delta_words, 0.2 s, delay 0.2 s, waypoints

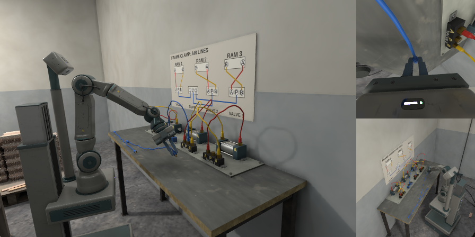R -36 353 935, 48 79 -37, 88 -43 21, 13. Base. Camera 429, -1 20 98, 100 4 0

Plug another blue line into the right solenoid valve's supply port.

R right 24 up 11 tipaway 11 cw 5 tipright 5 close 13 B500500500
